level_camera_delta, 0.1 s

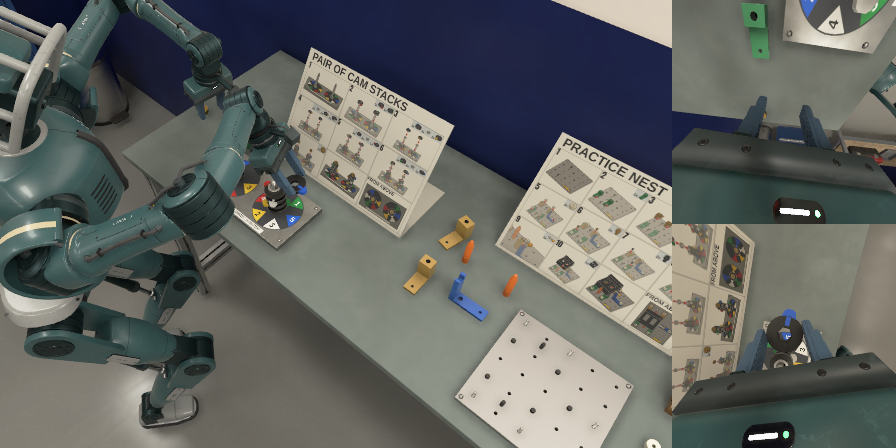R -95 860 748, 42 90 -14, -32 0 -95, 49. L -327 906 1032, -15 97 17, -74 0 -67, 47. Base. Camera 1038, 0 81 59, 100 0 0

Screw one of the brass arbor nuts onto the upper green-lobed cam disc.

R460512534500493500490 L488511524497461495500 B500500500
